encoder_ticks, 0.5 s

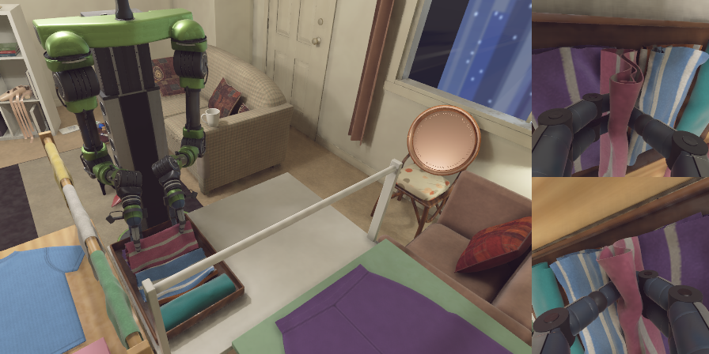R joints -6 -12 126 -26 -54 -158, 516 -243 97, 39 -17 -90, -88 21 -42, 0, tips 0 -7 144, 12 7 146, -12 8 146. L joints -44 4 110 -37 -60 -136, 518 -84 97, 40 -13 -91, 91 -5 41, 0, tips 0 7 144, 12 -6 145, -12 -7 146. Torso joints 551. Base. Camera 1388 -396 1004, -63 51 -59, 60 80 5
1977,1911,3483,1748,1434,256,0,0,-7,144,12,7,146,-12,8,146,1549,2093,3298,1626,1364,503,0,0,7,144,12,-6,145,-12,-7,146,551,0,0,2048

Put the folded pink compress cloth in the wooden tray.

1978,1846,3483,1742,1488,286,0,0,10,135,12,-7,139,-12,-6,139,1515,2051,3295,1589,1369,559,0,0,-9,135,12,7,139,-12,6,139,551,0,0,2048
